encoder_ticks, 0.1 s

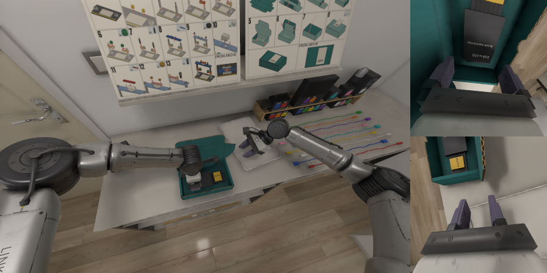R joints 49 60 -56 102 101 -69 -58, 495 -273 118, 2 61 -79, 100 -3 0, 38. L joints 95 9 -118 101 91 -63 -2, 444 -19 86, 0 1 -100, -100 4 0, 90. Torso joints 391. Base. Head -14 54. Camera 231 -18 671, 57 -14 -81, -24 -97 0
2604,2727,1405,3204,3202,1265,1383,38,3133,2156,706,3196,3079,1334,2024,90,391,0,0,2048,1890,2663

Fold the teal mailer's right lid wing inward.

2624,2654,1432,3059,3259,1235,1292,38,3132,2157,705,3198,3074,1337,2026,90,391,0,0,2048,1890,2663
